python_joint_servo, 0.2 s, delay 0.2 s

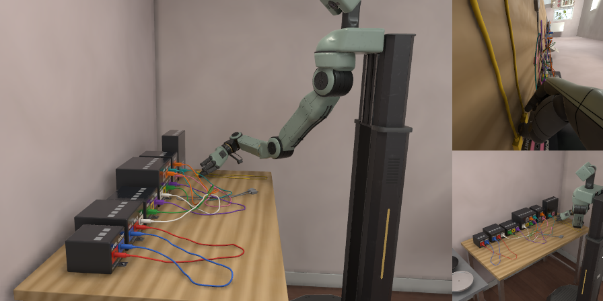R joints 60 37 55 62 -98 -154, 571 -430 15, 78 -7 -62, 13 99 4, 15, tips 18 32 149, 21 81 150, 8 52 90, -14 49 80. Torso joints 576. Base. Camera 535 1437 525, -4 -98 -20, -100 4 1
arm.servo_j([1.049, 0.651, 0.964, 1.083, -1.709, -2.689])
arm.gripper.move(0.015)
arm.move_thumb(0.018, 0.032, 0.149)
arm.move_index(0.021, 0.081, 0.150)
arm.move_middle(0.008, 0.052, 0.090)
arm.move_ring(-0.014, 0.049, 0.080)
torso.move(0.576)
base.move(0.000, 0.000, 0.000)

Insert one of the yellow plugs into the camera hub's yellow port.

arm.servo_j([1.049, 0.652, 0.958, 1.083, -1.707, -2.691])
arm.gripper.move(0.008)
arm.move_thumb(0.019, 0.037, 0.148)
arm.move_index(0.021, 0.075, 0.150)
